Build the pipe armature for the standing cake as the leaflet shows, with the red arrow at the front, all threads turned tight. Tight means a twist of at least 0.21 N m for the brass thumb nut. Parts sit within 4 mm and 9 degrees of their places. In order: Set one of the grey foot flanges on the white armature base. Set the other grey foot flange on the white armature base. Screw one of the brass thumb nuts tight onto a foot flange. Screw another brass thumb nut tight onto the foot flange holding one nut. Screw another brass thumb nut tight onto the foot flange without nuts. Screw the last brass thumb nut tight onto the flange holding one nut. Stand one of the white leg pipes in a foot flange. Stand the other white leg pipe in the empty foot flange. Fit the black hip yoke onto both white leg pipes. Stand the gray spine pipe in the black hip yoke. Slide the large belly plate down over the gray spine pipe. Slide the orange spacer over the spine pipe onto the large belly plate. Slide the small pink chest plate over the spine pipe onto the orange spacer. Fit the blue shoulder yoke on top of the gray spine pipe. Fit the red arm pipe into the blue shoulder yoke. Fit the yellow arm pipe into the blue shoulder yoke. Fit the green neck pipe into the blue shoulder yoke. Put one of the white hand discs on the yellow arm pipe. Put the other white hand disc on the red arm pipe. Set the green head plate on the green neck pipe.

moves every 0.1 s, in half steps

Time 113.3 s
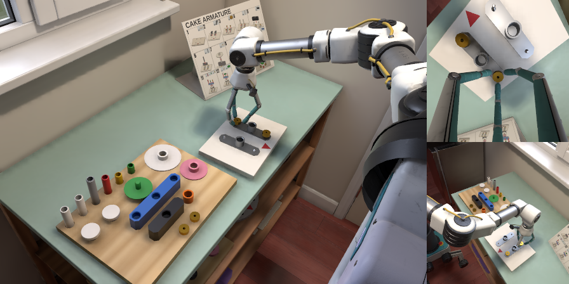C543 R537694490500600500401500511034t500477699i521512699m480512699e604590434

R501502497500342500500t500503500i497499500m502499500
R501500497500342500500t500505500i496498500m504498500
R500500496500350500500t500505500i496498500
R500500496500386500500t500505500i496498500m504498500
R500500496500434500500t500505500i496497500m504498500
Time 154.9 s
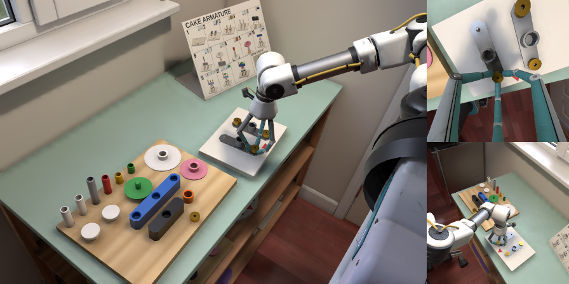C543 R550696456500600500599500516022t500482698i515509699m485509699e627581428

R500492496500454500500t500499500i501500500m499501500
R501490497500422500500t500499500i501500500m499501500
R501492497500392500500t500498500i501501500m498501500
R501494497500372500500t500498500i502501500m498501500
R501496497500362500500
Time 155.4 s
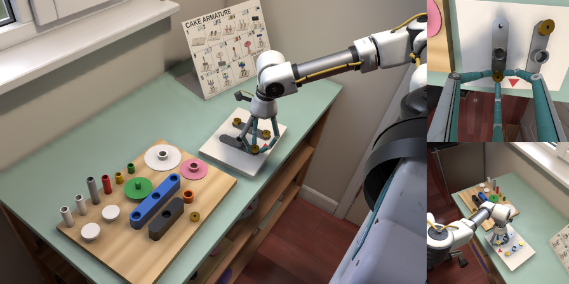C543 R549694456500600500579500562029t500479699i518511700m482510699e627581427

R501496497500358500500i502501500m498501500
R499496498500356500500t500499501i502501500m498501500
R499496498500356500500t500498501e497492504
R499498498500356500500
R499496498500356500500
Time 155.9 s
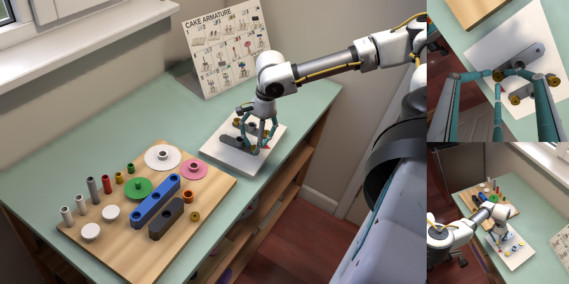C543 R549694456500600500497500600034t500477699i520512700m480511699e627580428

R500498496500356500500
R502498495500356500500
R503498496500356500500
R501498497500356500500
R501496497500356500500
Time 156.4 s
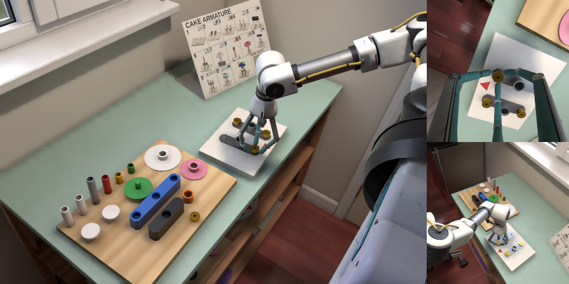C543 R550694456500600500417500555034t500477699i520512700m480511699e627580428

R501496497500356500500
R501496497500356500500
R501498497500356500500
R501500497500356500500
R501502497500356500500
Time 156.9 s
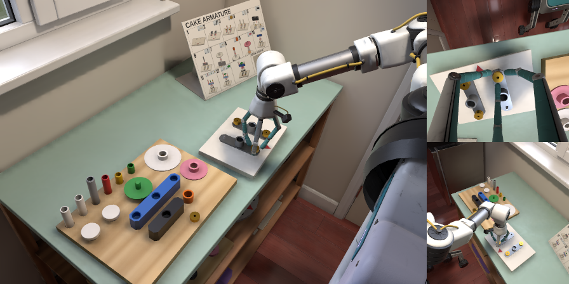C543 R550694456500600500404500474034t500477699i520512700m480511699e627580427

R499502498500356500500t500503500i497498500m502499500
R499502498500356500500t500505500i495497500m504498500e495498503
R501502497500362500500t500505500
R501500497500394500500t500505500i495497500m504498500
R500498496500440500500t500500499i499499500m504498500
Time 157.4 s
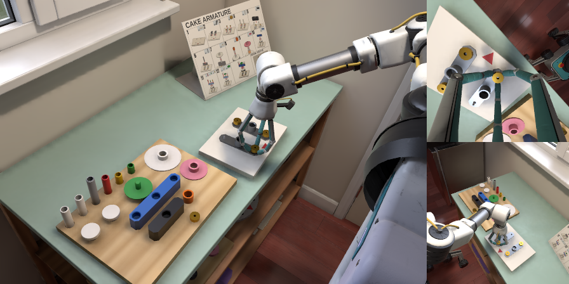C543 R550695456500600500464500407025t500481700i516510700m483510699e627580428

R500498496500508500500t500505498i494496497m506497498
R500498496500568500500t500516495i481488492m519490493
R501498497500610500500t500526490i470482485m530484486
R501496497502630499500t500528489i466481483m532481484
R500496496502638499500
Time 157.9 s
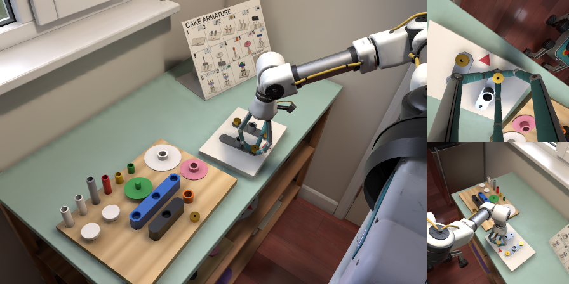C543 R550696456500600500439500421021t500484698i515508699m485509699e627581428

R500496496502640499500t500526490
R500496496500642500500e499494503
R500496496500642500500
R500496496500642500500
R501496497500642500500
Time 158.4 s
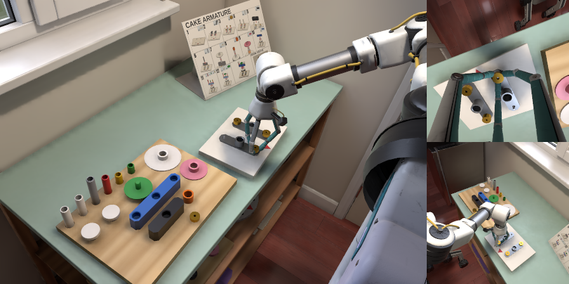C543 R550696456500600500400500501020t500484698i514509699m485509699e626580428

R501496497500642500500
R501496497500642500500
R499496498500642500500
R499496498502642499500
R501496497502642499500
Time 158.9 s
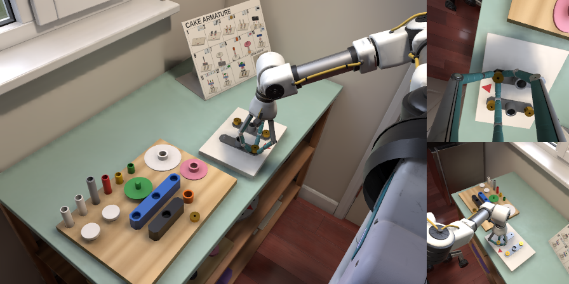C543 R550696456500600500441500581020t500484698i515509699m486509699e627581428

R501496497502642499500
R501496497500642500500m531480484
R501496497500640500500
R501496497500626500500i465483483m530478484
R501496497500610500500
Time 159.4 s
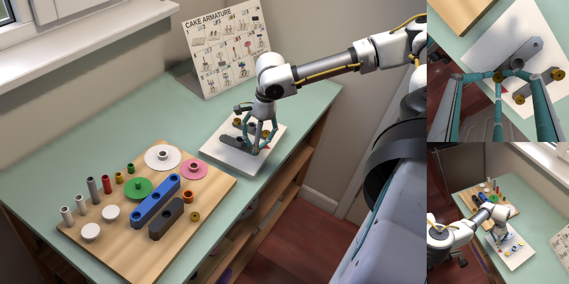C543 R549696456500600500529500596020t500484698i515508699m486509699e627581428

R501496497500588500500e499492503
R501496497500572500500
R501496497500556500500
R501496497500546500500
R501496497500540500500
